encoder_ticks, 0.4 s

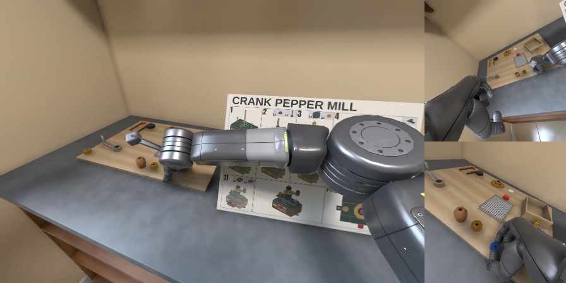R joints 122 2 -103 83 -110 61 -79, 594 143 9, 3 34 -94, 100 -8 0, 8, tips 18 30 107, 18 61 108, 6 43 74, -10 40 66, -22 39 59. L joints 150 61 -71 100 99 -115 42, 396 322 303, 0 0 -100, -100 -1 0, 18, tips 17 -24 106, 17 -70 108, 6 -44 74, -10 -40 66, -21 -39 59. Torso joints 133. Base. Head 0 17. Camera 216 2 366, 86 0 -52, 0 -100 0
3433,2076,876,2989,797,2748,1153,8,18,30,107,18,61,108,6,43,74,-10,40,66,-22,39,59,3751,2746,1243,3191,3179,736,2528,18,17,-24,106,17,-70,108,6,-44,74,-10,-40,66,-21,-39,59,133,0,0,2048,2047,2241

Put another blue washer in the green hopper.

3446,2080,885,2993,810,2757,1146,3,18,31,105,18,58,106,6,43,69,-10,40,61,-20,40,56,3751,2746,1243,3191,3180,735,2529,18,17,-24,106,17,-70,108,7,-44,73,-10,-40,66,-21,-39,59,133,0,0,2048,2048,2243
